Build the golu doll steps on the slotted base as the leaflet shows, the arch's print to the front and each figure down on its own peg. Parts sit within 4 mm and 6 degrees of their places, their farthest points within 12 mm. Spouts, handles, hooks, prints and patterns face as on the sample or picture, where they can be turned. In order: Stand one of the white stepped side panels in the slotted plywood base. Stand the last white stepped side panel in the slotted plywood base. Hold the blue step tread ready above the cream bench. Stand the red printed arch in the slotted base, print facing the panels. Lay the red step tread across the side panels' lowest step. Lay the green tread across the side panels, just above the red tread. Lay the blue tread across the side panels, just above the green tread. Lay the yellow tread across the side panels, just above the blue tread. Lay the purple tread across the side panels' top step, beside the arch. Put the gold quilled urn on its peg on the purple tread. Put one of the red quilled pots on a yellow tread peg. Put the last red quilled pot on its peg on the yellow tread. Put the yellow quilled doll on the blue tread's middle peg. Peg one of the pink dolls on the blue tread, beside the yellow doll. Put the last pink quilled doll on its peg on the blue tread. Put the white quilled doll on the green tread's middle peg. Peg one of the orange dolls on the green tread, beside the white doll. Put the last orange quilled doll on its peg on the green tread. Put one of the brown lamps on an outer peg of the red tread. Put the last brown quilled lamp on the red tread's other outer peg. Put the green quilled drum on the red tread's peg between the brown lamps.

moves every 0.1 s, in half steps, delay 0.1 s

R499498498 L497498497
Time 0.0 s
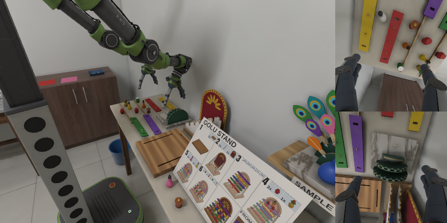C529 R507621502500600500575500566126t500425646i512574647m488574647e472537447 L458622563500600500425500434126t500575645i512426647m488426647e410536521

R500502492501498498500
R502508486504494493500
R504520470506488487500 L499496498
R508530455510480480500
R511538437513474475500
R513540421517468469500
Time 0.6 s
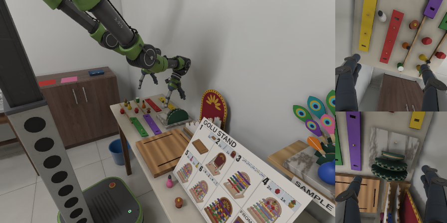C529 R508624498506600503571494570126t500425646i512574647m488574647e468542442 L458622563500600499425500434126t500575645i512426647m488426647e410535521

R511536404517464469500
R507528390514462471500
R503516374507460475500
R495506364501458480500
R488496358494458482500
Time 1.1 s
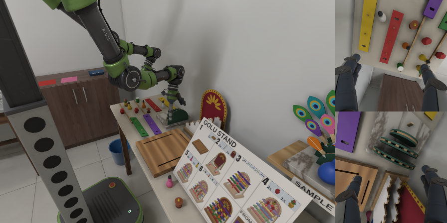C529 R510631480522596516549474583126t500425646i512574647m488574647e453557419 L458622563500600499425500434126t500575645i512426647m488426647e410535521

R483486355489460487500
R479480356483462487500
R476474357478464490500
R474472358474464489500
R473470360472464488500
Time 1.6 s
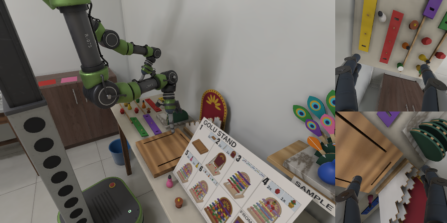C529 R508629451527595517521477595126t500425646i512574647m488574647e436563397 L458622563500600500425500434126t500575645i512426647m488426647e411535521

R472470364472464488500
R471470370473466486500
R474472387476472487500
R480478414482478489500
R488486445488486493500
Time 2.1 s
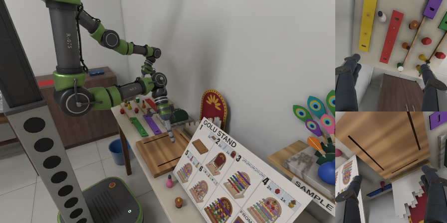C529 R502623424531595507495495600126t500425646i512574647m488574647e418561382 L458622563500600500425500434126t500575645i512426647m488426647e411535521

R493492471
hold
hold
R498500499500500500500
hold
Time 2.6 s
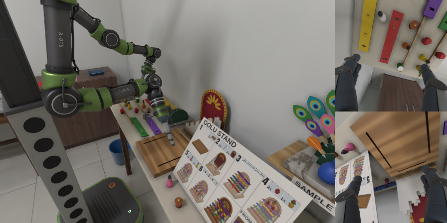C529 R501621417534594504489500599126t500425646i512574647m488574647e413559378 L458622563500600500425500434126t500575645i512426647m488426647e411535522

B500499499
B498491493
B494478483
R502500494 B490463472
B487452464
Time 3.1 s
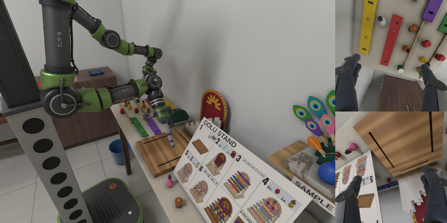C529 R502621412534594502491501600126t500425646i512574647m488574647e414559374 L462622559500600499423499436126t500575645i512426647m488426647e415535517

B485445459
B484443457
B485447460
B488455466
B491468475
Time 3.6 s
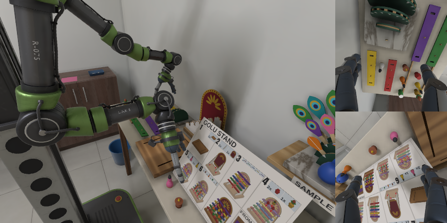C529 R512622367534594498505500600126t500425646i512574647m488574647e418559344 L493621518499600500415500447126t500575645i512426647m488426647e439535486

B495482485
hold
hold
hold
hold
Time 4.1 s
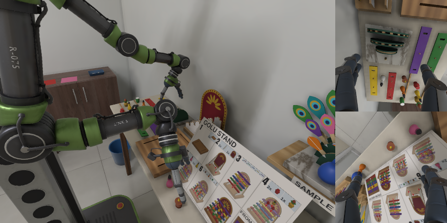C529 R512621354534594496510500599126t500425646i512574647m488574647e419559334 L501622506500600500413500451126t500575645i512426647m488426647e446534475

hold
hold
hold
hold
hold
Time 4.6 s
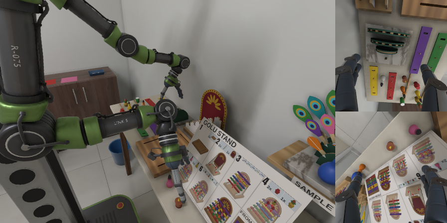C529 R512621353534594496510500599126t500425646i512574647m488574647e418559334 L501622505500600500413500451126t500575645i512426647m488426647e446535475

hold
R506492493498502501500 L501500498500506500500t500491500i500509500m500509500
R517486482497502503500 L504498493502512499500t500488500i500512500m500512500
R531474463495502503500 L509500488504524499500t500489500i500511500m500511500
R540464444 L512500487507534498500t500489500i500511500m500511500
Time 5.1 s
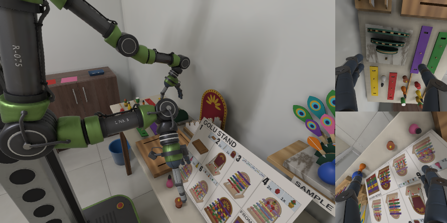C529 R513620353533594495511501599126t500425646i512574647m488574647e419559335 L502622505500600500411500453115t500567646i512434647m488434647e447535475

R540458430500500500500 L517502484507542498500t500489500i500511500m500511500
R533458422502500499500 L517500482507546498500t500489500i500511500m500511500
R524464432503498497500 L519500482507548498500t500489500i500511500m500511500
R516472446 L519498482509550498500t500489500i500511500m500511500
R509484467 L519498482509550496500t500489500i500511500m500511500
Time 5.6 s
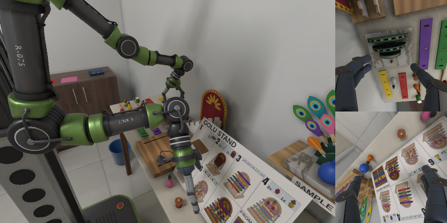C529 R521613340533594496511501599126t500425646i512574647m488574647e420560341 L505622503502600504402503480082t500551646i512451647m488451647e448536470

R502492484501500498500 L518498480507550496500t500489500i500511500m500511500
L518498480507550496500t500489500i500512500m500512500
L518496480507550498500t500488500i500512500m500512500
L518494480507550498500t500487500i500512500m500512500
L518494480507550498500t500487500i500513500m500513500
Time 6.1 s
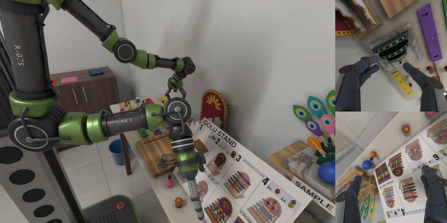C529 R522611336534594496510500599126t500425646i512574647m488574647e419560343 L510622499506600508401505515048t500533646i512468647m488468647e446539464

L516494479507550496500t500495498i500505499m500505499
L516494477507550496500t500484494i500513496m500513496
L516492479505550495500t500496499i500503499m500503499
L514492477505548495500t500488497i500509498m500509498
L514490479505548495500t500505503i500498502m500498502
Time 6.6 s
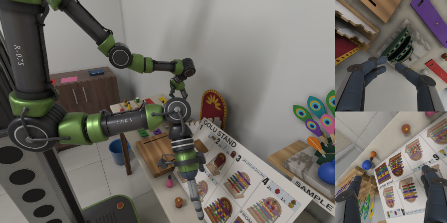C529 R522611336534594496510500599126t500425646i512574647m488574647e419560342 L514621495511599509413506549015t500515643i512483645m488483645e442544458

L514490477505550495500t500497500i500503500m500503500
L514490479505550495500t500507503i500496502m500496502
L514490479506550493500t500505501i500497501m500497501
L513490476506550493500t500505501
L514488477506550493500
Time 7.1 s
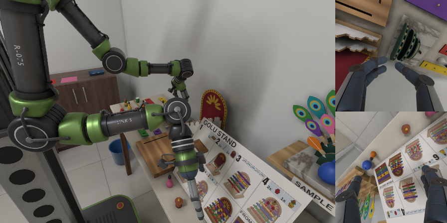C529 R522611336534594496510500599126t500425646i512574647m488574647e419560342 L517620490517598507435506576018t500518645i512482646m488482646e436549454

L513490476504550493500
L513488476504550493500
L513488476504550493500
L513488476504548493500
L513488476504548493500
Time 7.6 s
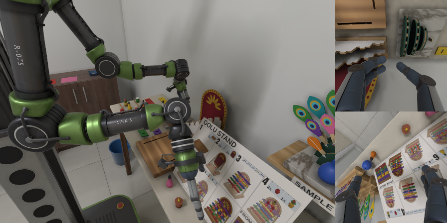C529 R522611336534594496510500599126t500425646i512574647m488574647e419560342 L520617486524597503466506594021t500520645i512481647m488481647e429553450

L513490476502550492500
L513488476502550492500
L511490476502550492500
L511490476502550492500
L513490475500550492500
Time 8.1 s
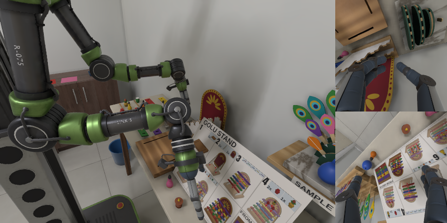C529 R522611336534594496510500599126t500425646i512574647m488574647e419560342 L524615481528596496500504600021t500520645i512481647m488481647e423556449

L513492475500550492500
L515490473500548492500
L514492473500548492500
L514494473500550492500
L514496473498550491500
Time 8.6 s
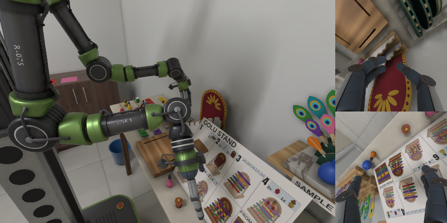C529 R522611336534594496510500599126t500425646i512574647m488574647e419560342 L527614475530594486534503594021t500520645i512481647m488481647e419557449

L514498471498550491500
L514500471498550493500
L515502469498550493500
L517506467496550493500
L518514463496548493500
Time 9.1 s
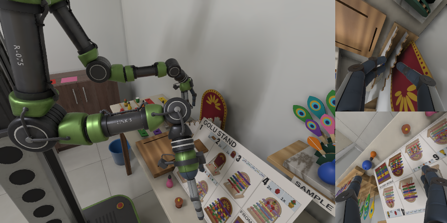C529 R522611336534594496510500599126t500425646i512574647m488574647e419560342 L530614469527593475565502576021t500520645i512481647m488481647e419557450

L522528458496546493500
L524540457496542493500
L521546460497532495500
L515546469497520497500
L507530481
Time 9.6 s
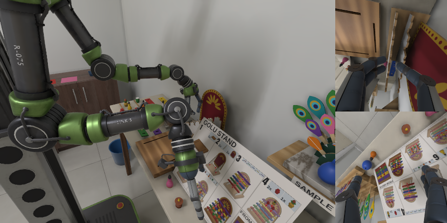C529 R522611336534594496510500599126t500425646i512574647m488574647e419560342 L535620460522591464585500552021t500520645i512481647m488481647e424555451

L501516490
hold
hold
hold
hold
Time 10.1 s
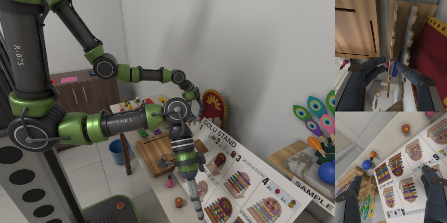C529 R522611336534594496510500599126t500425646i512574647m488574647e419560342 L536624458521590463587500549021t500520645i512481647m488481647e427554451

hold
hold
R496498499
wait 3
L500504494502500501500
L503512488
L507524483
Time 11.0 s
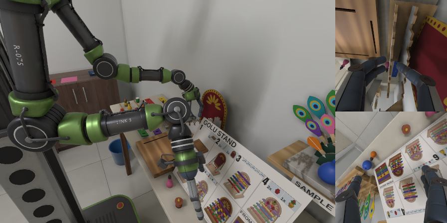C529 R522611336534594496510500599126t500425646i512574647m488574647e419560342 L536624458521590463587500549021t500520645i512481647m488481647e427554451

L509532482
L510540480
L509540482
L506534485
L503526488
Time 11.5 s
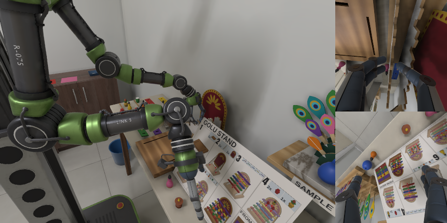C529 R522611336534594496510500599126t500425646i512574647m488574647e419560342 L538631454520591463587500549021t500520645i512481647m488481647e431552451

L502516492
hold
hold
hold
hold
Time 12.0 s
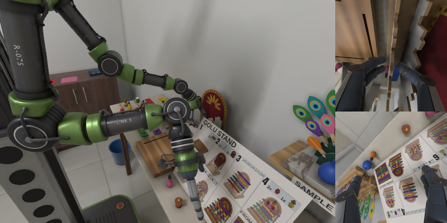C529 R522611336534594496510500599126t500425646i512574647m488574647e419560342 L539634453520591463587500549021t500520645i512481647m488481647e433551450

Lt500495500i500505500m500505500
hold
Lt500495500i500505500m500505500
Lt500495500i500505500m500505500
Lt500495500i500505500m500505500
Lt500495500i500505500m500505500
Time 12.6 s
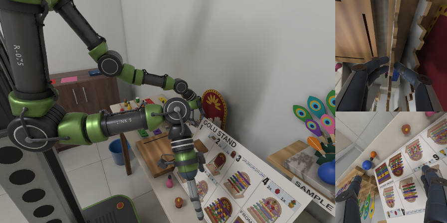C529 R522611336534594496510500599126t500425646i512574647m488574647e419560342 L539634453520591463587500549008t500513645i512488647m488488647e433551450

Lt500495500i500506500m500506500
Lt500501500i500506500m500503500
Lt500494497i500505497m500505497
Lt500486493i500509495m500510495
Lt500480489i500513493m500513493
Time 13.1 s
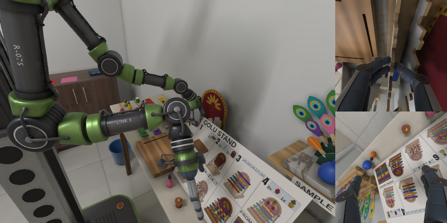C529 R522611336534594496510500599126t500425646i512574647m488574647e419560342 L539634453520591463587500549002t500511645i512492647m488492646e433551450

hold
Lt500482491
Lt500483492m500514494
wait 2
R497500512499494502500 L498482501
R497502526499488502500 L498462501
R495504548500478506500 L496438501
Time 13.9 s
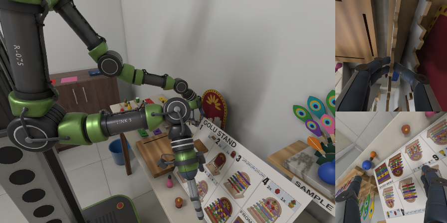C529 R522611337533594497509500600126t500425646i512574647m488574647e419560342 L539633453520591463587500549000t500509644i512492646m488492646e433551450

R493508566500468508500 L492420498500496500500
R489510580502460509500 L478410496500486500500
R487512588502456509500 L462408494500472500500
R484512591502454507500 L446420494500460500500
R480512590501452504500 L438436494498454499500
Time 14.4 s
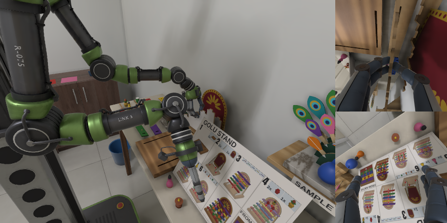C529 R521613351528596504485500599126t500425646i512574647m488574647e420560339 L535617452524591465583500556000t500509644i512492646m488492646e424555448

R477512587503452503500 L433454494498450501500
R473512584503452503500 L436466493498450501500
R472512580505452503500 L436476493498448501500
R473512578506452502500 L436482493498448501500
R472512573506452500500 L436488493498448501500
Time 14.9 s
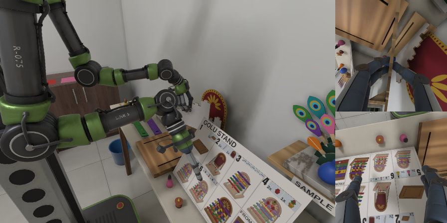C529 R516616369522596514453498588126t500425646i512574647m488574647e420560334 L523609451534591474558501581000t500509644i512492646m488492646e409560444

R468512572508452500500 L436490493498450499500
R467512570508452500500 L434494493498450499500
R465512567510452501500 L434498493498450499500
R466510565510452501500 L434500493498448501500
R466510565512452501500 L436504493498448501500
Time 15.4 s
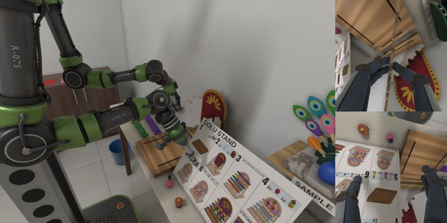C529 R510619384515595526427494568126t500425646i512574647m488574647e420559330 L510608450541590487526503597000t500509644i512492646m488492646e397562442

R466510565512452501500 L436506493498448501500
R464512565512452503500 L436510493498450499500i500514493m500514493
R464512563512452503500 L436514493498450499500
R464512563512454503500 L436520493498450499500
R464512563511454505500 L436530491498450499500
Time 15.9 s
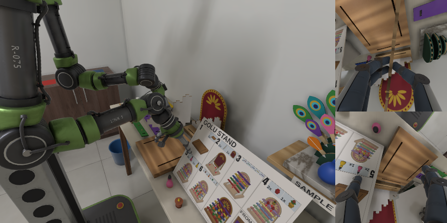C529 R503621397503593536409488539126t500425646i512574647m488574647e420559327 L497610449543590500490504599000t500509644i512492646m488492646e390563442

R464512563511454505500 L436540491498450499500
R464512563511452507500 L440556492498454501500
R466512563512452507500 L448566494498460501500
R466512563512454507500 L464568496498472501500
R467512562510454509500 L478558498500484500500
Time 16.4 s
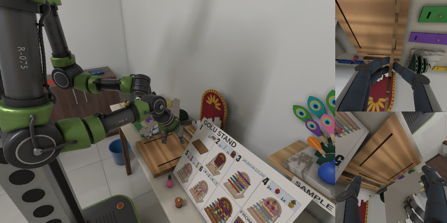C529 R496624410486590541402482506126t500425646i512574647m488574647e424560329 L485620448541590513459506591000t500509644i512492646m488492646e386563443

R467512560510456509500 L490538499500492500500
R468512556508458508500
R474510545506466508500
R481506534505476505500
R487502519503486503500
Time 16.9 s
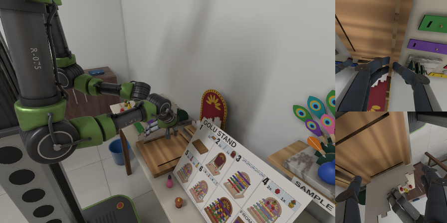C529 R490626422469587539405477477126t500425646i512574647m488574647e430561334 L484626448540590515454506589000t500509644i512492646m488492646e386563443

hold
hold
hold
hold
L501506498
L502512494
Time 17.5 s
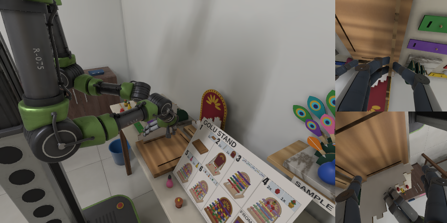C529 R488627423467586539407477472126t500425646i512574647m488574647e431562335 L484626448540590515454506589000t500509644i512492646m488492646e386563443

L502516494
L501518496
L501516498
L499516498
hold
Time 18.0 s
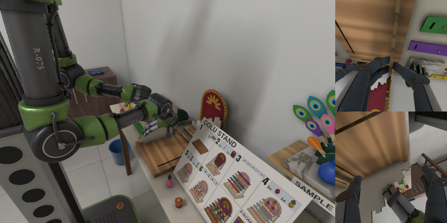C529 R488627423467586539407477472126t500425646i512574647m488574647e431562335 L484630447540590515454506589000t500509644i512492646m488492646e387563442

hold
hold
hold
L498510501
L498516501498500499500
L495522503499500498500
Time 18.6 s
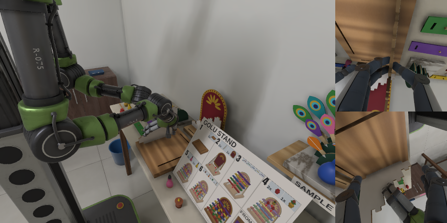C529 R488627423467586539407477472126t500425646i512574647m488574647e431562335 L484631447540590515454506589000t500509644i512492646m488492646e387563442

L495526503
L493528502499500498500
L495526503t500484493i500515493
L496520501498500499500
hold
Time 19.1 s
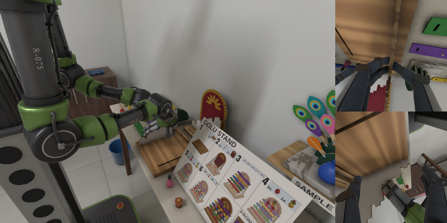C529 R488627423467586539407477472126t500425646i512574647m488574647e431562335 L484634447542590514454507588000t500509644i512492646m488492646e387563442

R500500500 L498506501
L498500501
L498498501
hold
hold
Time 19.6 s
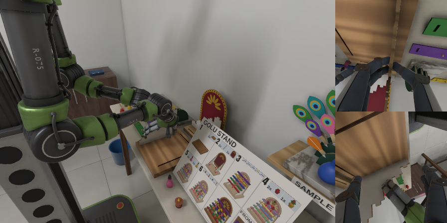C529 R488627423467586539407477472126t500425646i512574647m488574647e431562335 L484634447542590514454508588000t500509644i512492646m488492646e387563442

hold
Lt500488494i500511495m500511495
Lt500496498i500504498m500504498
Lt500501500i500499500m500499500
Lt500502500i500498500m500498500
Lt500503500i500497500m500497500
Lt500504500i500496500m500496500
Lt500508500i500492500m500492500
Lt500507501
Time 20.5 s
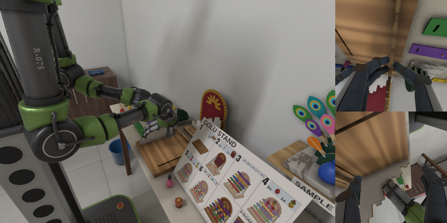C529 R489627423467586539407477472126t500425646i512574647m488574647e431562335 L484634447542590514454508588007t500513645i512488646m488488646e387563442

hold
hold
hold
hold
R505486497 L490484497
R514472495 L483468495
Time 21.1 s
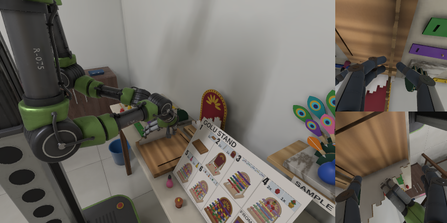C529 R489627423467586539407477472126t500425646i512574647m488574647e431562335 L484634447542590514454508588021t500520646i512481646m488481646e387563442

R527446493 L473448491
R539426488 L470434490500502500500
R549406486 L475420491504510501500
R556394484 L488414497506518502500
R560386483 L510420503510530503500
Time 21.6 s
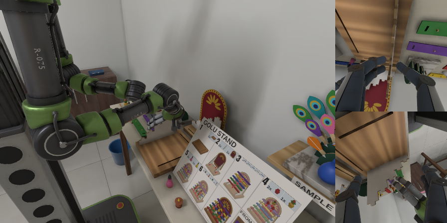C529 R495614421467586539407477472126t500425646i512574647m488574647e432562337 L479623446542590513457507590021t500520646i512481646m488481646e381563444

R561384481 L530432510514538504500
R561384481 L546448514515544504500
R561384481 L556460517516546502500
R559390483 L559470518516546502500
R552398485 L563476519516548500500
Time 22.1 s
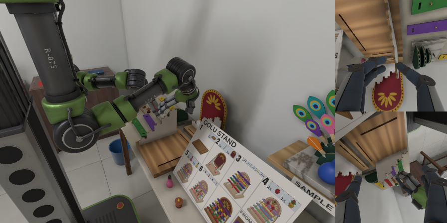C529 R508591418467586539407477472126t500425646i512574647m488574647e440563345 L487611448543590509483498598021t500520646i512481646m488481646e381563444

R540418488 L565482520517548498500
R529440491 L565486521518548496500
R516464494 L567492520518546496500
L567496520518546496500
L570500519516546494500
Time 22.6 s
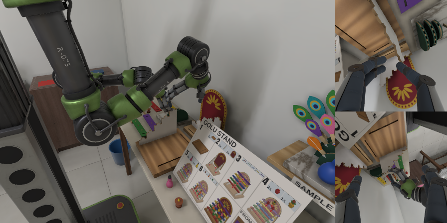C529 R516577416467586539407477472126t500425646i512574647m488574647e450562350 L501608452545589505516486598021t500520646i512481646m488481646e386563442

L571502519514548493500
L573506522515548492500
L575510520515548492500
L577518521513546489500
L580524517513546489500
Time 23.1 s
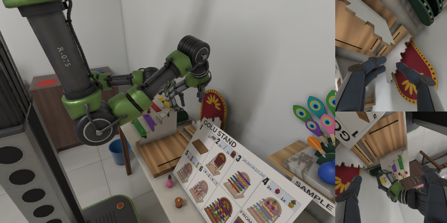C529 R516577416467586539407477472126t500425646i512574647m488574647e450562351 L516609456550587498546475585021t500520646i512481646m488481646e393563442

L587534517511546489500
L591542514511546489500
L592554510509540490500
L585562506506532491500
L566558501504520493500
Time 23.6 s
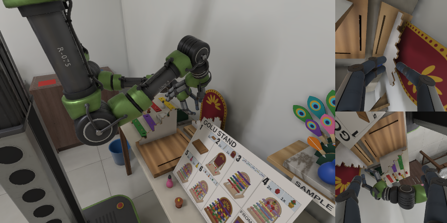C529 R516577416467586539407477472126t500425646i512574647m488574647e450562351 L535617459553584489568466565021t500520646i512481646m488481646e406561444

L542546497503512497500
L520528495
hold
hold
hold
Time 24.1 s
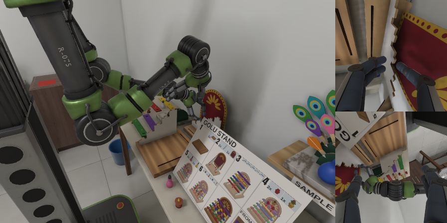C529 R516577416467586539407477472126t500425646i512574647m488574647e450562351 L542625459554583486572463559021t500520646i512481646m488481646e418558446

hold
hold
L503508503498498499500
L507516504
L516528502499498498500
L521534497
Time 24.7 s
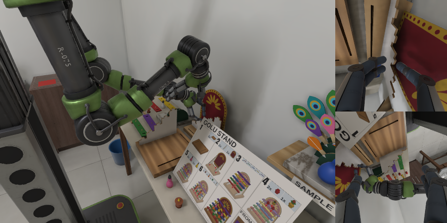C529 R516577416467586539407477472126t500425646i512574647m488574647e450562351 L543626459554583486571463560021t500520646i512481646m488481646e419557446

L522538496
L520534493500500500500
L514526493
L510516494
L505506495
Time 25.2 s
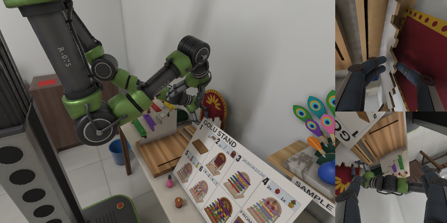C529 R516577416467586539407477472126t500425646i512574647m488574647e450562351 L547634458555582486571463560021t500520646i512481646m488481646e428554447

hold
hold
hold
hold
Lt500495500i500504500m500504500
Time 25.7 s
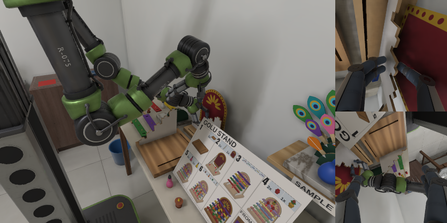C529 R516577416467586539407477472126t500425646i512574647m488574647e450562351 L548635458555582486571463560021t500520646i512481646m488481646e430553447

hold
Lt500495500i500505500m500504500
Lt500495500i500505500m500504500
Lt500495500i500505500m500504500
Lt500495500i500505500m500504500
